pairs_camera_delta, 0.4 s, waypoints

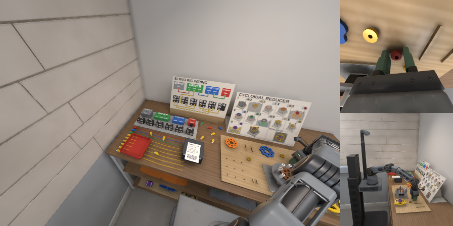R 727 289 673, 0 75 67, 100 -2 2, 33. Base. Head 18 42. Camera 697, 0 -74 -67

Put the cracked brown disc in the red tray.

position x=-7 y=-46 z=-48 rotation rx=+0.0 ry=+2.4 rz=+2.4 | base forward=+0 left=+0 turn_left=+0.0
